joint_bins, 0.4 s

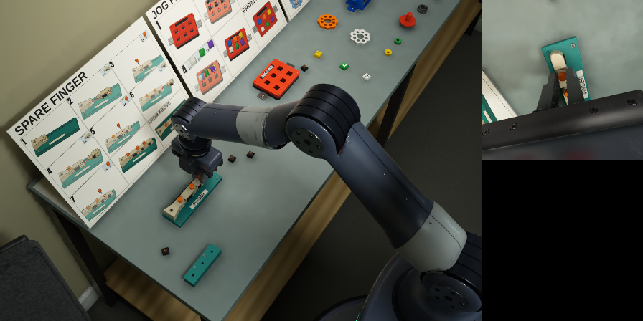R joints 3 61 59 -1 60 -88, 640 -30 44, 0 -1 -100, -100 9 0, 14. Torso joints 524. Base. Camera 195 517 1177, 28 -47 -84, -86 -52 0

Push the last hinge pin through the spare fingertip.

128 127 128 128 129 127 69 128 128 128 128
